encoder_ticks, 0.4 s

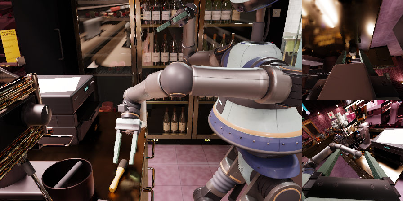R joints 61 63 4 128 -68 76 39, 337 -179 1330, 54 80 -25, 68 -60 -42, 80. L joints 97 7 -120 76 -99 101 147, 501 182 924, 12 68 -72, -98 18 1, 41. Torso joints 357. Camera 419 807 1361, -1 -94 -35, -100 2 -1
2744,2764,2097,3501,1276,2908,2491,80,3152,2127,681,2917,917,3192,3721,41,357

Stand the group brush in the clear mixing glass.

2744,2764,2097,3502,1276,2908,2491,80,3145,2130,677,2917,911,3186,3722,41,358
